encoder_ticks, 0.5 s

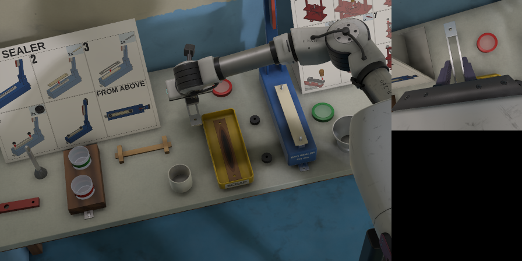R joints -3 93 -105 80 -117 73 91, 796 399 74, 52 1 -85, 1 -100 -1, 27. Torso joints 657. Camera -313 453 1384, 60 -3 -80, -19 -98 -10
2010,3112,851,2961,722,2881,3082,27,657

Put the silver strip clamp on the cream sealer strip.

2175,3203,882,3220,754,2924,3152,0,655
